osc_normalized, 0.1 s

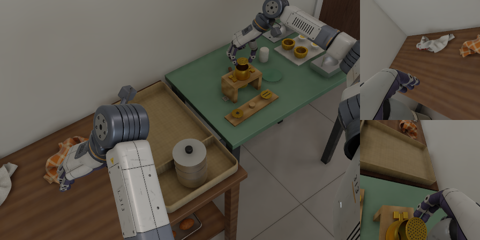R 327 -708 159, 0 0 -100, 99 16 0, 39, tips 15 19 124, 24 73 125, 6 73 125, -10 41 59, -22 41 53. L 638 -58 370, 0 0 -100, -100 0 0, 96, tips 15 12 123, 21 -106 124, 4 -106 125, -13 -107 122, -28 -104 102. Base. Camera 355 284 965, 16 -64 -75, -99 -13 -10

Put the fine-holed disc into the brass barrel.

[0.000, 0.000, 0.000, 0.000, 0.000, 0.000, 0.50, 0.000, 0.000, 0.000, 0.000, 0.000, 0.000, 0.000, 0.000, 0.000, 0.000, 0.000, 0.000, 0.000, 0.000, 0.000, 0.000, 0.000, 0.000, 0.000, 0.000, 0.000, -1.00, 0.000, 0.000, 0.000, 0.000, 0.000, 0.000, 0.000, 0.000, 0.000, 0.000, 0.000, 0.000, 0.000, 0.000, 0.000, 0.000, 0.000, 0.000]
